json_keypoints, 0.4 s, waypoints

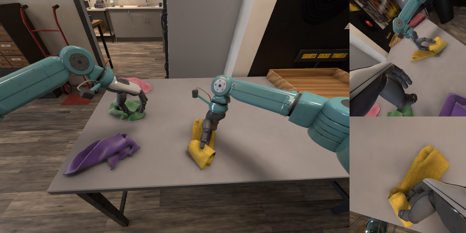R 477 -100 864, -82 35 -45, 42 -18 -89, 25, tips 15 27 124, 21 67 125, 4 67 125. L 572 147 953, 0 0 -100, -46 89 0, 26, tips 15 -26 124, 21 -67 125, 4 -67 125. Base. Head 0 43. Camera 188 0 1279, 73 0 -68, 0 -100 0
{"right": {"points": [575.3, -142.2, 918.2, 467.6, -96.4, 883.6, 486.2, -104.4, 843.9], "thumb": [15.4, 27.2, 124.4], "index": [20.9, 66.5, 125.2], "middle": [4.0, 67.0, 125.0]}, "left": {"points": [571.6, 147.0, 1072.9, 561.0, 167.6, 952.9, 582.1, 126.6, 952.9], "thumb": [15.0, -26.4, 123.9], "index": [21.3, -67.4, 125.3], "middle": [3.9, -67.5, 125.1]}, "base": [0.0, 0.0, 0.000], "head": [0.000, 0.749]}

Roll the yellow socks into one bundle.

{"right": {"points": [588.2, -148.2, 945.2, 481.4, -102.8, 899.7, 519.1, -118.9, 845.7], "thumb": [15.4, 17.3, 124.4], "index": [20.9, 76.4, 125.2], "middle": [4.9, 84.2, 125.1]}, "left": {"points": [571.7, 147.0, 1072.9, 561.2, 167.5, 952.9, 582.2, 126.6, 952.9], "thumb": [15.1, -27.0, 123.9], "index": [21.4, -67.6, 125.3], "middle": [3.9, -67.6, 125.1]}, "base": [0.1, 0.0, 0.000]}
